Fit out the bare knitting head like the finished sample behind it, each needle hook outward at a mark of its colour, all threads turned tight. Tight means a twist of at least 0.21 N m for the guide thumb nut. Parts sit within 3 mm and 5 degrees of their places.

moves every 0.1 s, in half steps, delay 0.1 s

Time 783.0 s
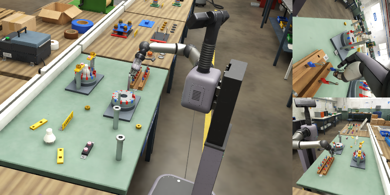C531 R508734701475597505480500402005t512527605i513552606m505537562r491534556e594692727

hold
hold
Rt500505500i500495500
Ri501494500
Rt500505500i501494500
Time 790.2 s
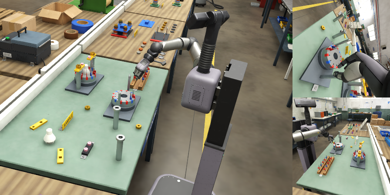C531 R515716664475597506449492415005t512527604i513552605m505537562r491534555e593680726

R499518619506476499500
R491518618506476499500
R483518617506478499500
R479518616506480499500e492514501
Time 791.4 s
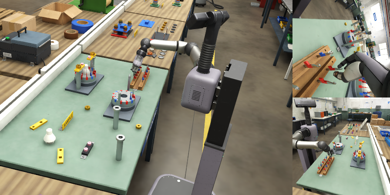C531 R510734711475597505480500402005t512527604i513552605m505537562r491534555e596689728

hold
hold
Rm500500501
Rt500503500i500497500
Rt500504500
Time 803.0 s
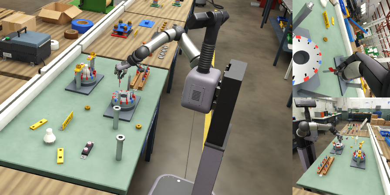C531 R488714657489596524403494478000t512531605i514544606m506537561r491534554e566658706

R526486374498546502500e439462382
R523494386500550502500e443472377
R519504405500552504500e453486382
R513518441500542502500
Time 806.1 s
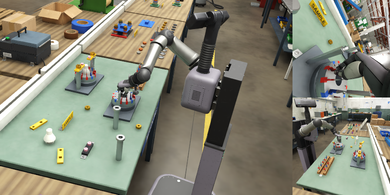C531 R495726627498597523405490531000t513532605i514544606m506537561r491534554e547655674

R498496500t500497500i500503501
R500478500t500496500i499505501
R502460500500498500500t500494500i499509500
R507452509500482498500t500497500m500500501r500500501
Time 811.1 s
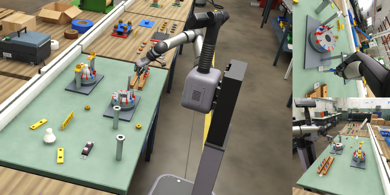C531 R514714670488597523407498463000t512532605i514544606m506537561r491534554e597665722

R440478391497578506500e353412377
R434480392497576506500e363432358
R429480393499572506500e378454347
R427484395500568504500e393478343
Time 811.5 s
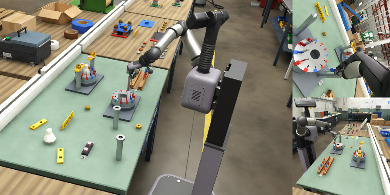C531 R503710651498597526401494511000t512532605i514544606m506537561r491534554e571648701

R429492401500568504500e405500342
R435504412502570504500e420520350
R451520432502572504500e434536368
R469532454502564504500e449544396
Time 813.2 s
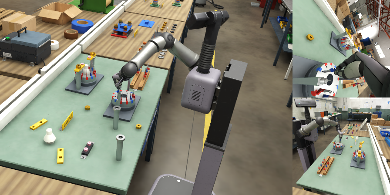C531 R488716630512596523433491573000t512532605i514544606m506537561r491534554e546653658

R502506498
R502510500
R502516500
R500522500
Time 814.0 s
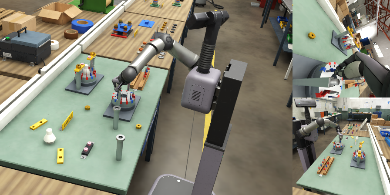C531 R488722630511596525434489574000t512532605i514545606m506537561r491534554e544656657

R502514500
R502506498e495508506
R504502496
R504500496
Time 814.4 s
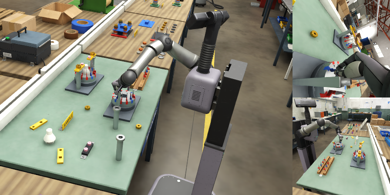C531 R488726630511596525434489574000t512532605i514545606m506537561r491534554e543657657

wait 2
Rt501502499i500500499
R502498498i500500499
Rt501501500
R500498500t500500501
Rt500498500i500502500
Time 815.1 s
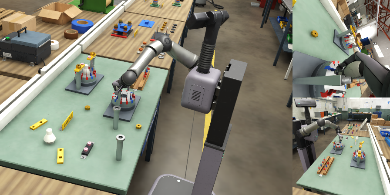C531 R489726630511596524434489574000t513533605i514546606m506537561r491534554e543658657

R500500502t500497500i500504501
R500488502t500496499i499505500
R500468500t500493500i499510500
R507452507498506502500t500496500i499508500m500500501r500500501
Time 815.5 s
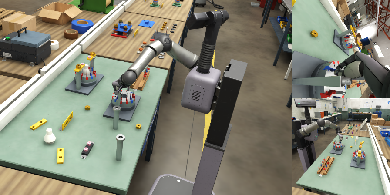C531 R488726630512596525433489574000t512530605i514547606m506537561r491534554e543657657

R522450521493516505500i499504499
R545460543489524509500i500501499e528464555
R569478566489528511500i500499499e537462579
R585494584489528511500e546462592
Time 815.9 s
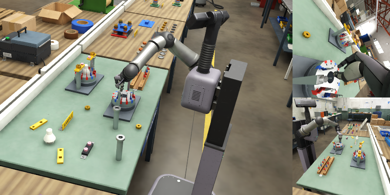C531 R492718633510597520440490579006t512526605i513553606m506537562r491534555e547652662

R593502589491526509500e552466594
R592506591491526509500e558472593
R590508593491530511500e564480592
R583508600490532513500e570486592
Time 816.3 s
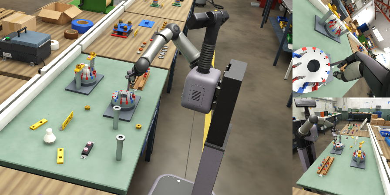C531 R507717649506599512455492589006t512526605i513552605m506537562r491534555e556646679

R575508607490534513500e576496593
R562510614492534513500e580504592
R547510618492534513500e583516588
R535508621494532515500e583524582
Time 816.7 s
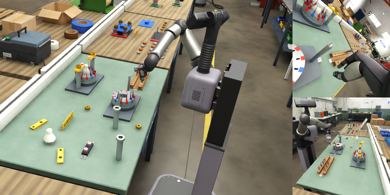C531 R521719668499600505475495597006t512526605i513552605m506537562r491534555e570644696

R522508623494532515500e580532573
R512510624496530514500e575538565
R504510625499526512500e570542556
R502512623499526512500e563544547
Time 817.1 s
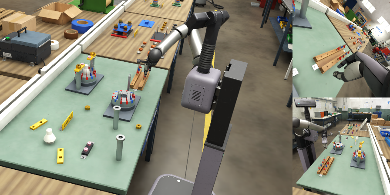C531 R525721691490599502495498600006t512526605i513552605m506537562r491534555e585650711

R503516621500528514500e558544543
R503526601500528514500
R502540569500524514500
R500550534501518510500
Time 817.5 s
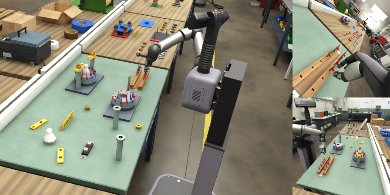C531 R526724713482598503512500599006t512526605i513552605m506537562r491534555e595658719

R499552512
R500542500
hold
R500508496
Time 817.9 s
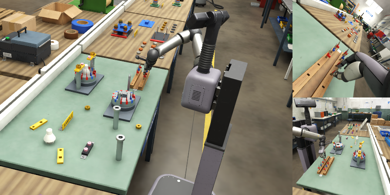C531 R525733718478597504520500598006t512526605i513552605m506537562r491534555e594661720

hold
hold
R500498498
Rt500506499i500496500
hold
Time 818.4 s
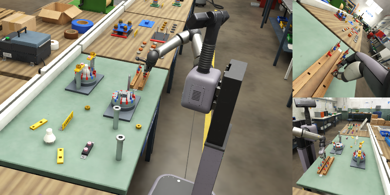C531 R526734718478597504520500598006t512526605i513552605m506537562r491534555e593661720

Rt500506500i500495500
Rt500504500i500495500
Rt500504500i501495500
Rt500505500i501495500
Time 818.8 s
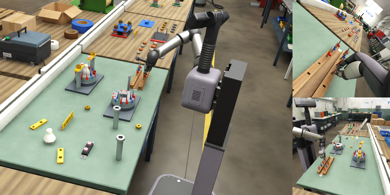C531 R526734718478597504520500598000t512532605i513547606m506537562r491534555e593661720

R500490498t500501499i500498499
R500474498m500500499
R498462498500494500500i500499499r500500499
R498460498500482500500
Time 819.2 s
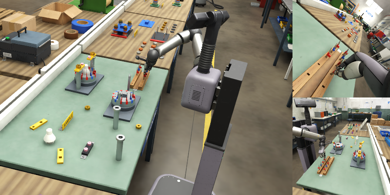C531 R526732718478597504520500598000t512531605i514544606m506537562r491534555e594661720

R495466491502462500500e543510509
R488472485502444500500e551520514
R477478471500432500500
R466480460500426500500
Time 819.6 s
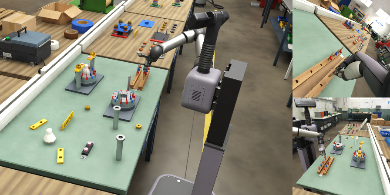C531 R524726716478597499494500600000t512531604i514543605m506537561r491534554e601662721

R454480445500424500500
R443478431502424502500
R438480425502424502500
R440482427500426500500
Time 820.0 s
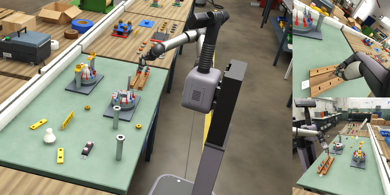C531 R516722705480597489449499586000t512531604i514543605m506537561r491534554e604662722

R445484433500426500500
R451486438500426502500e478502500
R455488439500424502500e476506501
R457488439498424502500e470506499
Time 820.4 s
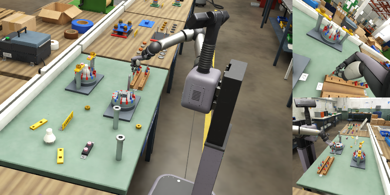C531 R506720693487598482415499553000t512531604i514543605m506537561r491534554e599660720

R459488437500424500500e464506498
R461486435500424500500
R463486433500424502500
R465486434500422502500
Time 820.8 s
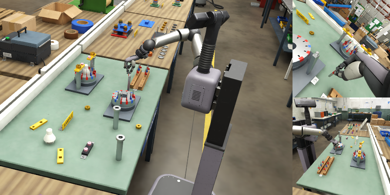C531 R499718682498597478400499507000t512531604i514543605m506537561r491534554e592661720

R467488432500422502500
R472488430500422502500
R474488427498424502500
R476488425498424502500e418536475
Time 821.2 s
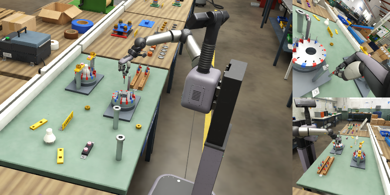C531 R493716669508597479408499460000t512531604i514543605m506537561r491534554e580665718

R477486421500424500500e413536464
R478486413500424500500
R476486407500426502500
R476488405498426502500
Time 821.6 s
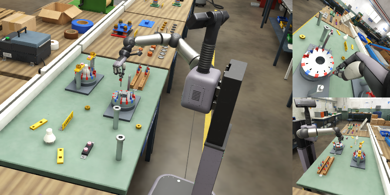C531 R489713655517597484437498422000t512531604i514543605m506537561r491534554e565671712

R478490411500424502500
R481494421500424500500
R487500438500424500500
R491504455498426500500
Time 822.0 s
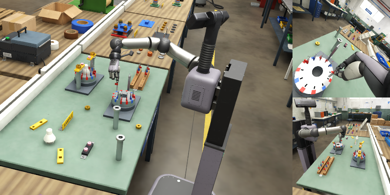C531 R485712640522597494481498402000t512531604i514543605m506537561r491534554e548675695

R495512473498438502500
R500522486500458502500
R500522496
R502514500502492500500
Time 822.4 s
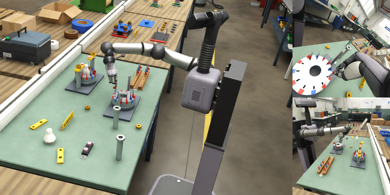C531 R484715635523597500516497401000t512531604i514543605m506537561r491534554e539679678

hold
hold
hold
hold
hold
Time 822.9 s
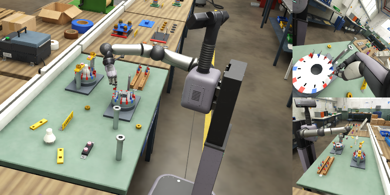C531 R484716636523597501518497402000t512531604i514543605m506537561r491534554e538680676

hold
R502498498
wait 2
R502498498498506500500
R504498498498512500500
R504498496496516500500
R504500496496514500500
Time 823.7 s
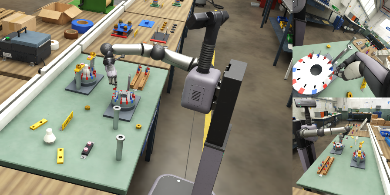C531 R484716635523597500515497401000t512531604i514543605m506537561r491534554e539679678

R502502496498510500500
R502506498
R500510498
R500516498
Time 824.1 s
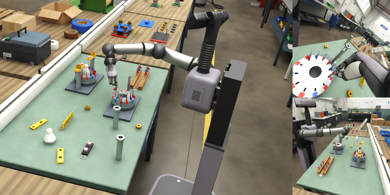C531 R485717635523597497508495400000t512531604i514543605m506537561r491534554e540679682

R502522498e496518504
R502528498
R502532500
R500532498
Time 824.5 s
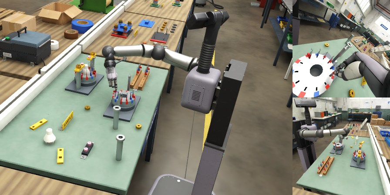C531 R485721635523597497508495400000t512531604i514543605m506537561r491534554e540682683

R500526498
R502516498
R502506500500500500500
R500500504
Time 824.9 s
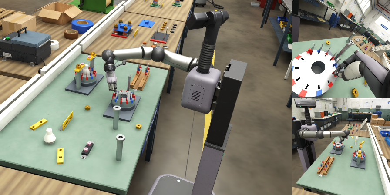C531 R485726635523597497508495400000t512531604i514543605m506537561r491534554e540684683

hold
hold
Rt501503500
hold
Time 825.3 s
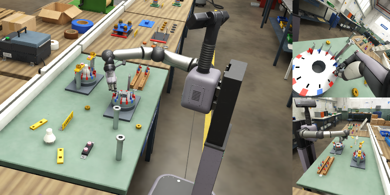C531 R485726636523597497508495400000t512531605i514544606m506537561r491534554e539685683

hold
R502500498t501502500
Rt500501500
R502500496t500499499
R503496494t500498500i500502501
R502478496t500496500i499504501
R502458498500502500500t500496500i499506501
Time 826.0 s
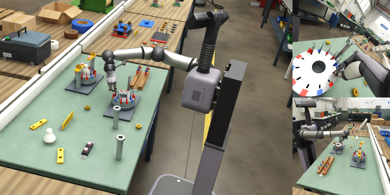C531 R485726635523597497508495400000t512530605i514543606m506537561r491534554e540684683

R502446502500518500500t501495500i499509500m500500501r500500501
R503448506500538500500t500498500
R504456521500558500500t501500500i500505499
R506466535500570500500e557470587
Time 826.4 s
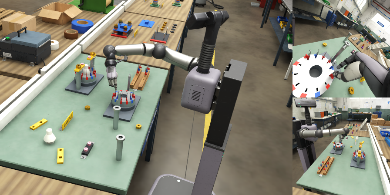C531 R485718636523597495497495400006t512525605i513550606m506537562r491534555e542680687

R508476551500574500500
R511484566500574500500
R513494584500576500500
R513500596500576500500
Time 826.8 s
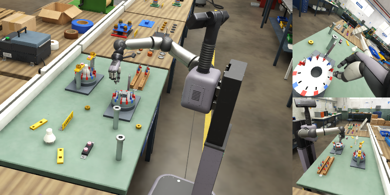C531 R486713644518597486454496411006t513526605i513553606m506537562r491534555e553674702

R513504598500576498500
R514506592500574498500e581474545
R512508586502574498500e577472535
R515508582502576498500e572468524
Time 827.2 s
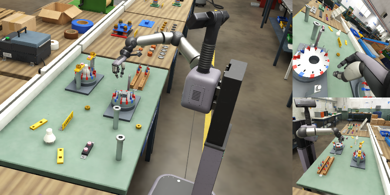C531 R487714660511597479421496438006t513526605i513553606m506537562r491534555e569668714

R517508582502576498500e567460514
R519508581500576498500
R521508579500576500500
R526508577500578500500
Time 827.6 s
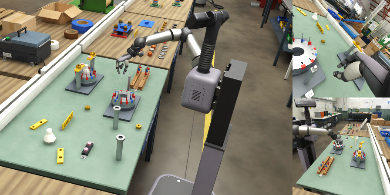C531 R490716678500597477401498487006t513526605i513553606m506537562r491534555e582662717

R530508578500578498500e542458487
R532508576500578498500e533470490
R532508576500578498500
R534508574500578500500
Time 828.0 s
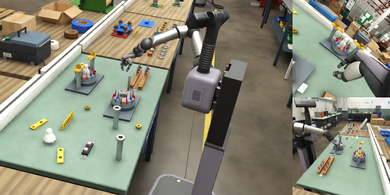C531 R495718692490597479407498535006t513526605i513553606m506537562r491534555e590654715

R538508575500576500500
R542508575500576500500
R547510582500576498500
R550512588500574498500e514502504
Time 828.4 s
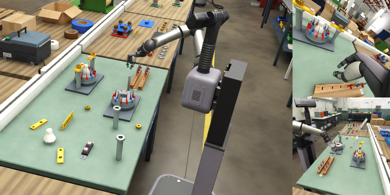C531 R501720707482597486434499575006t513526605i513553606m506537562r491534555e594651714

R550514588500574498500
R547516582500574500500
R537518565500576500500
R527520545500574500500
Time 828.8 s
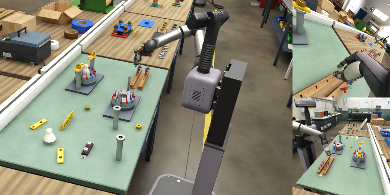C531 R510722724478597495475500597006t513526605i513553606m506537562r491534555e595651714

R515528526500562498500e451502490
R507538511500546500500
R502548502500526500500
R502548498
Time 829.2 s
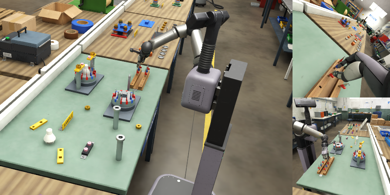C531 R514727730478597504516500599006t513526605i513553606m506537562r491534555e587651713

R500532498
hold
hold
hold
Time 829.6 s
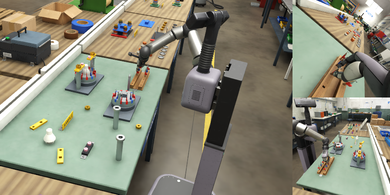C531 R514734731478597505520500598006t513526605i513553606m506537562r491534555e583653713

hold
hold
R500498496
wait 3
Rt500506500i500495500
Ri500494500
Rt500506500i501494500
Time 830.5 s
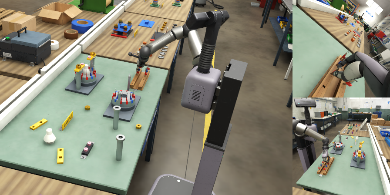C531 R514734730478597504520500598003t513529605i513551606m506537562r491534555e583653713

Rt500506500i501493500
R498496498t500503499i501496499
R498484498
R500468498500498500500i500498499m500500499r500500499
